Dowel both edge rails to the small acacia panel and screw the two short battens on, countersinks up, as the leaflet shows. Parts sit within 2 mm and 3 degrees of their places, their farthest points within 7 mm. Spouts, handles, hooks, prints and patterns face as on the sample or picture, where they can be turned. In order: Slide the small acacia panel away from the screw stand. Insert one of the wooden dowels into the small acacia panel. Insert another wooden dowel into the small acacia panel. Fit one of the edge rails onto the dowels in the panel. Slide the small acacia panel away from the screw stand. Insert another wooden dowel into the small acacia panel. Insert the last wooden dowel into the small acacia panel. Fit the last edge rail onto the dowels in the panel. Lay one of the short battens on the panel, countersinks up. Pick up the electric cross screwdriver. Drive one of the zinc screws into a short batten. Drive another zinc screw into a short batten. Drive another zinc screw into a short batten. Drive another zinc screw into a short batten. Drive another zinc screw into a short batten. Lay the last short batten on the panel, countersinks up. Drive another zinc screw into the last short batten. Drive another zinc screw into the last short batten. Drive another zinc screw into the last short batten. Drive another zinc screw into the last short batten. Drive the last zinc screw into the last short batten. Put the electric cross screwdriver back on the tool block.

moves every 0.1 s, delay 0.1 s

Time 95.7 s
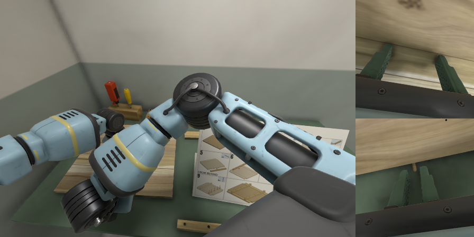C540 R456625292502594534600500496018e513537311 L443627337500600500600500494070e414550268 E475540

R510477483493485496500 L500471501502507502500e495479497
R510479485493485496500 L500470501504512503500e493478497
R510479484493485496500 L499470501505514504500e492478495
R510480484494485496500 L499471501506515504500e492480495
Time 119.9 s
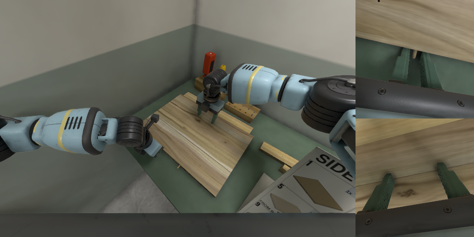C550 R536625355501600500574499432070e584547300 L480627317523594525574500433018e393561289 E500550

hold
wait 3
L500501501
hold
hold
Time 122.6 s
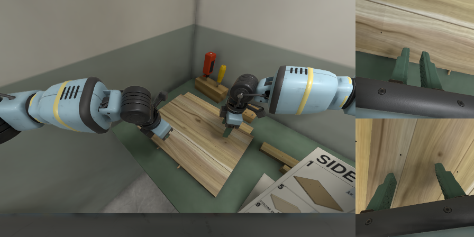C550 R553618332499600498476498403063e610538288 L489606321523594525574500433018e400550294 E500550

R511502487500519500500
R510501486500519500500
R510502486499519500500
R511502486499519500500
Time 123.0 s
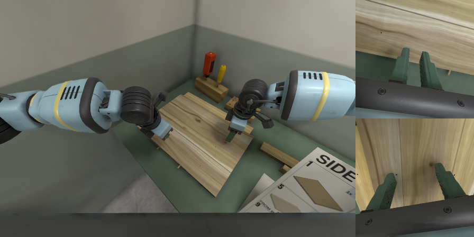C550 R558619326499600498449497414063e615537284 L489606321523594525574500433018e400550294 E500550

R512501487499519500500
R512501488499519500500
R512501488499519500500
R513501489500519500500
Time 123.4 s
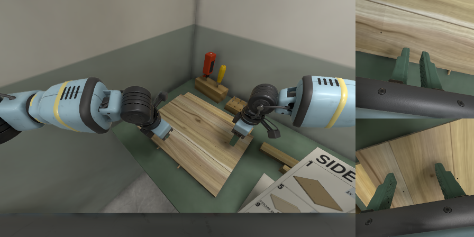C550 R563619320498600497426496433063e621538279 L489606321523594525574500433018e400550294 E500550

R513500490500519500500e510497489
R514500490499518500500
R515499491499518500500
R515499492499519499500
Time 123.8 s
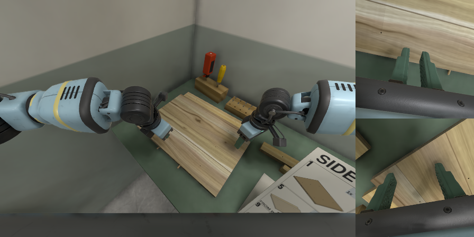C550 R569619316497600497410496457063e626537274 L489606321523594525574499433018e400550294 E500550

R515499493499519499500
R515500494499518500500
R509500497499511500500
R503500499
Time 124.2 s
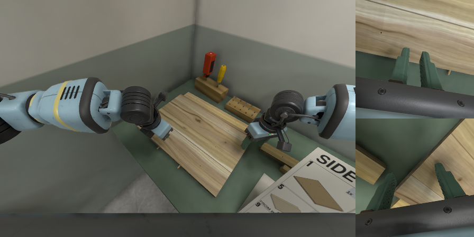C550 R575619313497600496402496483063e631538268 L489606321523594525574500433018e400550294 E500550

hold
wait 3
L500500499
hold
hold
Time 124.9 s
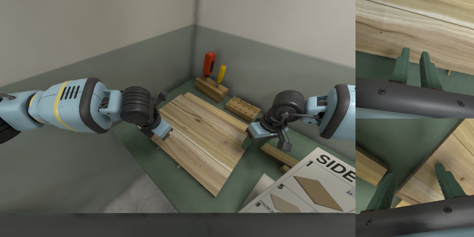C550 R575619313497600496401497483063e631538267 L489606321523594525574500433018e400550294 E500550

hold
R507499497500508500500
R514499495499517499500
R517499494499520499500
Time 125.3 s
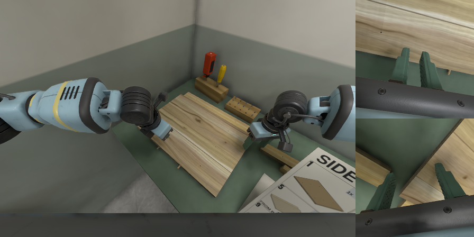C550 R578619312497600496400497492063e632538266 L489606321523594525574500433018e400550294 E500550

R517499493499519500500
R517499493499519500500e508498486
R516498494499519499500
R516498494499519499500 L500499500
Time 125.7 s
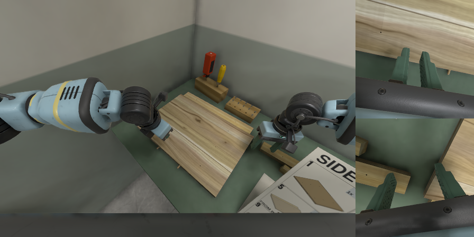C550 R585618309497600495402498521063e636538260 L489606321523594525574500433018e400550294 E500550

R517499494499519499500
R517499494499519499500
R516499494499519500500
R516499494499519500500
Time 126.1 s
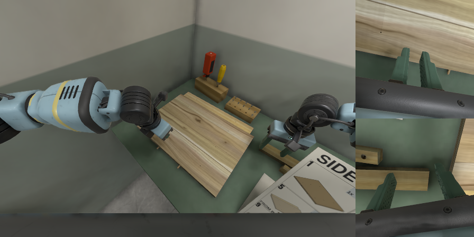C550 R592617306497600495413500549063e639538253 L489606321523594525574500433018e400550294 E500550

R517499493499519499500
R517499493499519499500
R516499494499518499500
R516499494499519499500
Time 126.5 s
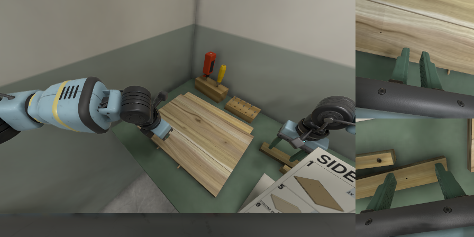C550 R599617303496600494430501572063e642540246 L489606321523594525574500433018e400550294 E500550

R516499494499519499500
R516498494499519500500
R516498493499519500500
R515498492499519499500
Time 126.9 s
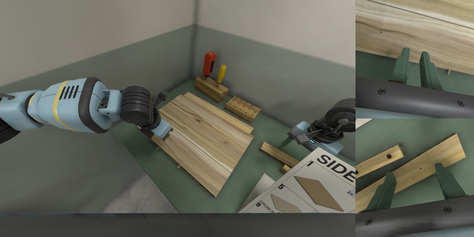C550 R606616301495600494454503589063e644541239 L489606321523594525574500433018e400550294 E500550

R515497492499519499500
R514497493499518499500
R514497493498518499500
R514496492498519499500
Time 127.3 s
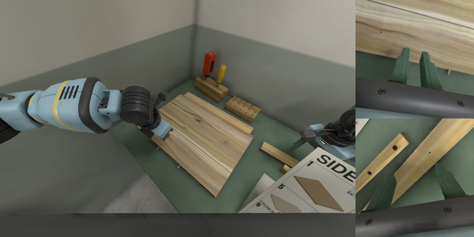C550 R612615297495600494481505598063e645542233 L489606321523594525574500433018e400550294 E500550

R513496491499519499500
R512495490499519499500
R512495490498519499500
R513496491498519499500
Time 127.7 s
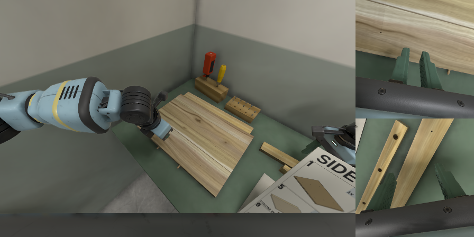C550 R618613293494600493511507599063e646543227 L489606321523594525574500433018e400550294 E500550

R513496491499519499500
R512495491499519499500
R512495491498519499500
R513495491498519499500
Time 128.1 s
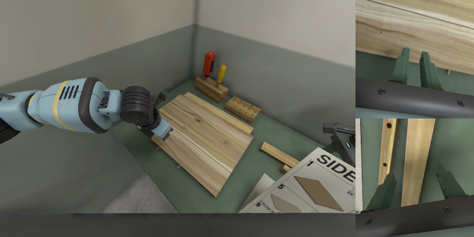C550 R623611289494600493539509592063e646544220 L489606321523594525574500433018e400550294 E500550

R512495491499518499500e499505486
R511496491499517499500e498506488
R509497492499515499500e499505490
R506498496499509500500
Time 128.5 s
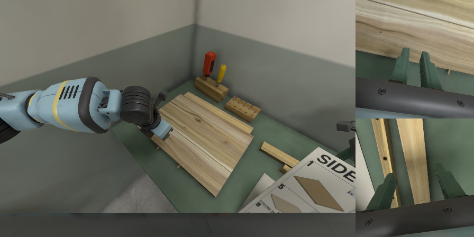C550 R629609286493600493562510577063e646546215 L489606321523594525574500433018e400550295 E500550

hold
hold
hold
R496513503
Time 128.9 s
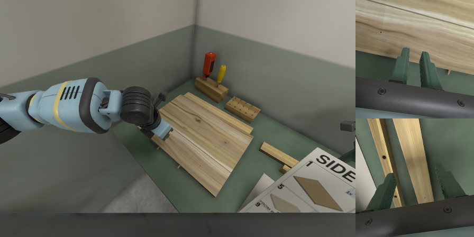C550 R630609285493599492566511574063e646547214 L489606321523594525574500433018e400550294 E500550

R492526505501499500500
R492529504
R494526503500499499500
R496520502
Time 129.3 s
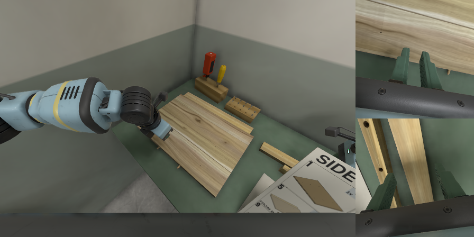C550 R627619286493599492566510575063e646546217 L489606321523594525574500433018e400550294 E500550

R498516500
R499514499
R499513499
R499508500
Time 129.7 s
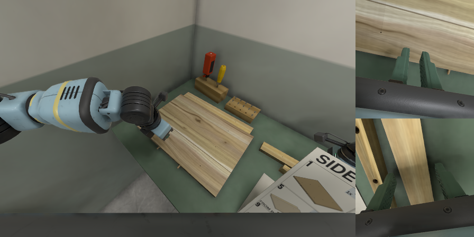C550 R626626286494599492565510575063e646545220 L489606321523594525574500433018e400550294 E500550

hold
hold
R500500499500500500460
R500500500500500500460
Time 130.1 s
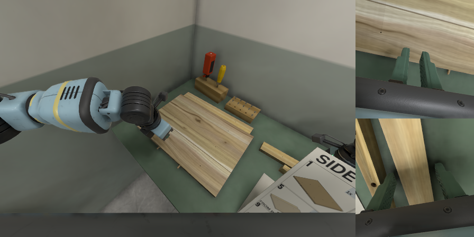C550 R626628286494600492565510575062e646545221 L489606321523594525574500433018e400550294 E500550

R500500500500500500460
R500500500500500500490
R500500500500500500490
R500500500500500500490
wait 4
R500494500 L488492508497500503500
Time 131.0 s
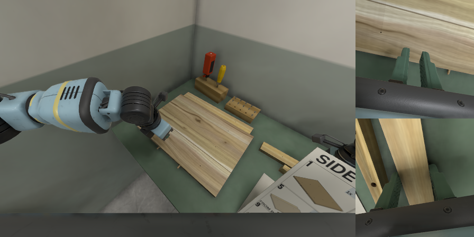C550 R626628286494600492566510575045e646545221 L489606321523594525574500433018e400550294 E500550

R500486500 L476483516494500506500
R497473502500499500500 L469476521492501508500
R492464506501497500500 L467475522490501508500
R479470518502491500500 L466475523490500509500
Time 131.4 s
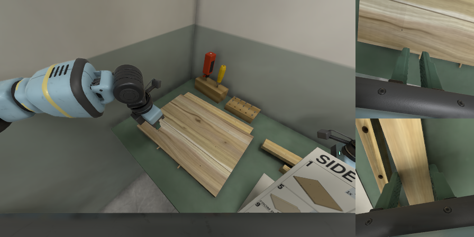C550 R625619287494600493565510576045e646545219 L479598328514598516573500432018e398545294 E500550

R466482529502485499500 L466475522491500509500e502480501
R459488535502482499500 L470478521492500508500e503482501
R458489535503482499500e492487550 L475482517493500506500
R458490534503483499500e488485549 L486489509496500504500
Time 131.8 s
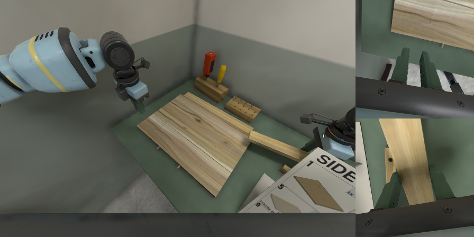C550 R610611299497600495546506589045e645542231 L465588338502600502573500432018e398537294 E500550

R458490533503482499500e484485549
R456492532502482499500e481487548
R454492530502482499500e477488547
R452493527502482500500e476490542
